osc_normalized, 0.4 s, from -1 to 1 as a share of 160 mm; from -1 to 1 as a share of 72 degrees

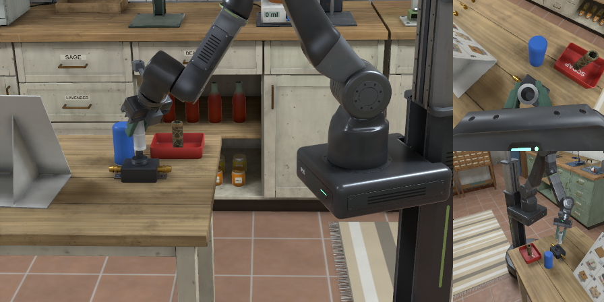R 567 -205 135, 22 -56 -80, -93 -37 1, 28. Camera 853 1530 798, -26 -88 -38, -96 29 -2

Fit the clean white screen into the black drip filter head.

[0.005, -0.098, 0.004, -0.001, 0.003, 0.102, 0.52]
